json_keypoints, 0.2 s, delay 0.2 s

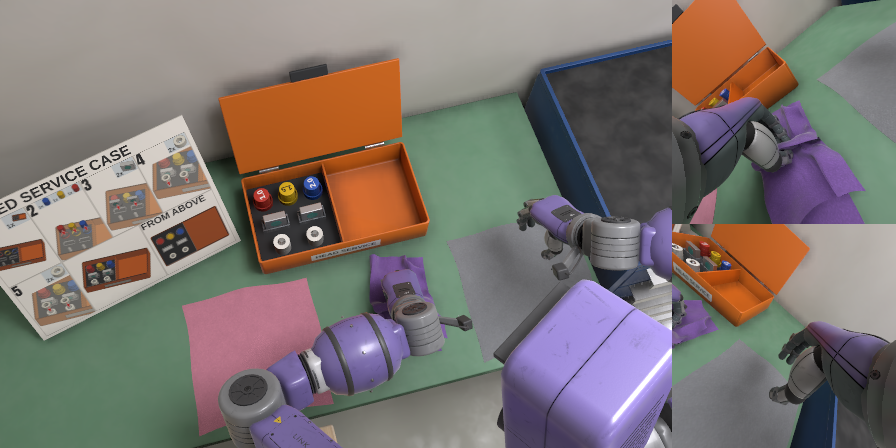R 400 -237 143, 2 0 -100, 100 4 2, 47, tips 15 16 124, 24 78 125, 7 78 125, -10 40 66. L 417 6 14, 1 0 -100, -98 18 -1, 9, tips 15 -37 122, 21 -59 124, 4 -64 124, -12 -60 122. Base. Camera 69 255 1300, 39 -13 -91, -38 -93 -3
{"right": {"points": [398.5, -237.0, 262.7, 366.7, -238.0, 142.2, 434.0, -235.3, 143.2], "thumb": [14.7, 15.8, 124.3], "index": [24.0, 78.1, 125.3], "middle": [6.7, 78.1, 125.0], "ring": [-9.9, 40.2, 65.9]}, "left": {"points": [415.6, 6.4, 134.1, 402.1, 9.0, 14.0, 431.0, 3.8, 14.2], "thumb": [15.5, -37.2, 122.0], "index": [20.6, -59.3, 124.1], "middle": [4.3, -63.7, 124.2], "ring": [-12.2, -60.3, 121.9]}, "base": [0.0, 0.0, 0.000]}

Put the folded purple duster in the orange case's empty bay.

{"right": {"points": [398.6, -237.0, 262.6, 366.9, -238.0, 142.2, 433.9, -235.3, 143.2], "thumb": [14.8, 15.5, 124.3], "index": [24.0, 78.1, 125.2], "middle": [6.6, 78.2, 125.0], "ring": [-9.9, 40.3, 65.8]}, "left": {"points": [415.3, 6.7, 132.4, 404.4, 8.9, 12.3, 426.8, 4.9, 12.4], "thumb": [15.5, -40.2, 121.6], "index": [20.5, -56.7, 124.2], "middle": [4.3, -61.0, 124.2], "ring": [-12.2, -57.6, 121.9]}, "base": [0.1, -0.2, 0.000]}
